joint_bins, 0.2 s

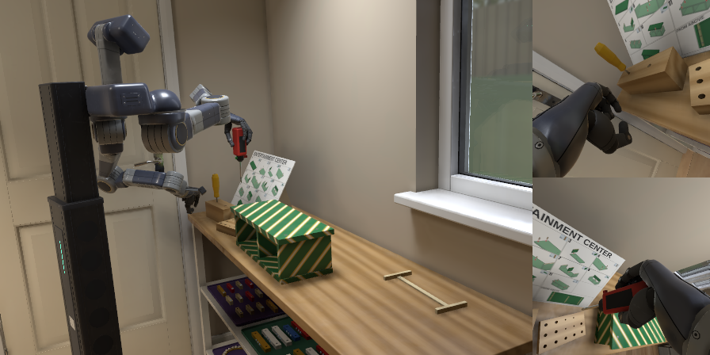R joints -33 99 -87 31 47 -110 84, 558 118 1106, -1 -20 -98, 82 -56 11, 34, tips -4 20 122, 22 65 124, 6 74 126, -10 80 122, -29 67 109. L joints 71 44 -126 114 -23 -100 90, 411 269 841, 19 34 -92, -78 -52 -35, 8, tips 18 -30 107, 18 -64 108, 6 -43 74, -10 -40 66, -22 -39 59. Torso joints 591. Base. Camera -492 -1395 1330, 60 78 -20, 78 -62 -6

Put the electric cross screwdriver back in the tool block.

130 128 128 130 128 128 128 51 129 126 129 128 129 128 128 129 129 128 128 128 128 128 128 127 127 128 128 128 127 128 22 128 128 128 128 128 128 128 128 128 128 128 128 128 128 128 128 141 150 148
